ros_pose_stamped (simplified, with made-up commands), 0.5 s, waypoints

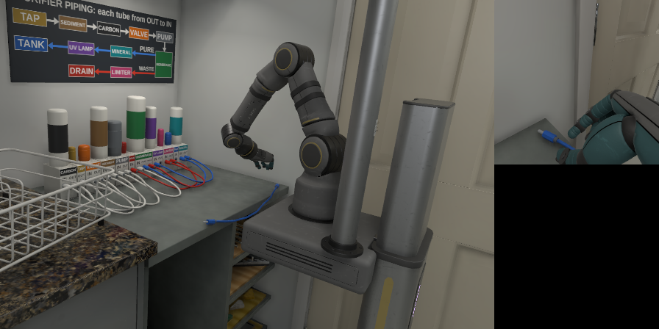R 360 -249 93, 30 -61 -73, -89 -45 1, 7, tips 13 25 104, 13 54 106, 6 37 62. Base. Camera -251 924 447, 48 -84 -26, -85 -52 9
pose: {position: {x: 0.3601, y: -0.2489, z: 0.0932}, orientation: {x: 0.793, y: -0.487, z: 0.311, w: 0.195}}
gripper: {position: 0.0074}
thumb: {thumb_x: 0.0128, thumb_y: 0.0255, thumb_z: 0.1040}
index: {index_x: 0.0131, index_y: 0.0542, index_z: 0.1055}
middle: {middle_x: 0.0056, middle_y: 0.0367, middle_z: 0.0620}
base: {forward: 0.0000, left: 0.0000, turn_left: 0.000}

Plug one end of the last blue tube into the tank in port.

pose: {position: {x: 0.3192, y: -0.2843, z: 0.0803}, orientation: {x: 0.755, y: -0.531, z: 0.315, w: 0.219}}
gripper: {position: 0.0076}
thumb: {thumb_x: 0.0124, thumb_y: 0.0261, thumb_z: 0.1038}
index: {index_x: 0.0127, index_y: 0.0543, index_z: 0.1055}
middle: {middle_x: 0.0056, middle_y: 0.0362, middle_z: 0.0614}
base: {forward: 0.0001, left: 0.0001, turn_left: 0.000}
